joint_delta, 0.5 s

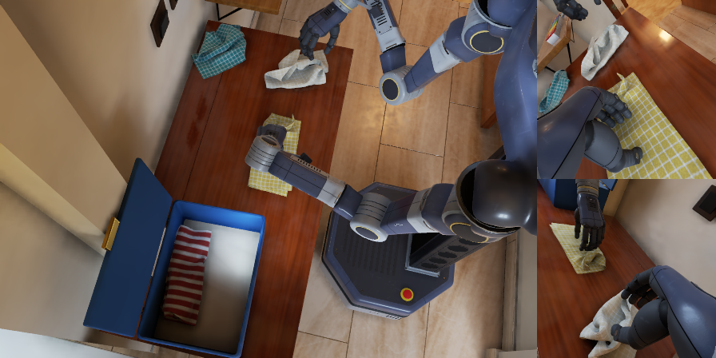R joints 8 25 41 95 36 -115 -68, 431 -297 116, 1 25 -97, 75 63 18, 40, tips 15 19 125, 21 74 125, 4 74 125, -12 75 121, -27 77 109. L joints -15 31 1 66 35 -87 -75, 487 -11 20, 0 0 -100, 0 100 0, 46, tips 15 -17 124, 22 -77 126, 4 -78 126, -13 -78 122, -28 -80 109. Torso joints 620. Base. Camera 401 558 1233, 7 -37 -93, -97 -23 2

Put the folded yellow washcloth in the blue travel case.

R500500500499500500500499t500500500m500500500r500500500l500500500 L500499500490500509494501t500500500i499500500m500500500r500500500l500500500 B500500500
